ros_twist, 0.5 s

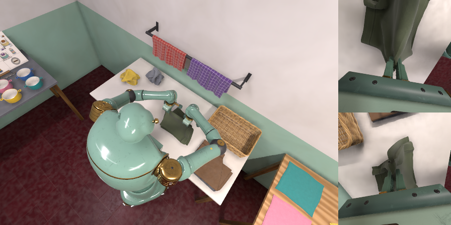R 470 -97 171, 3 1 -100, -100 0 -3, 9. L 465 86 168, 2 1 -100, -100 0 -2, 9. Base. Camera -99 -302 1288, 42 29 -86, 64 -77 6

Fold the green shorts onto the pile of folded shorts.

right_twist: {linear: {x: -0.004, y: 0.000, z: 0.122}, angular: {x: 0.01, y: -0.09, z: 0.00}}
right_gripper: {position: 0.005}
left_twist: {linear: {x: -0.004, y: -0.001, z: 0.120}, angular: {x: -0.01, y: -0.11, z: 0.00}}
left_gripper: {position: 0.004}
cmd_vel: {linear: {x: 0.000, y: 0.000}, angular: {z: 0.000}}
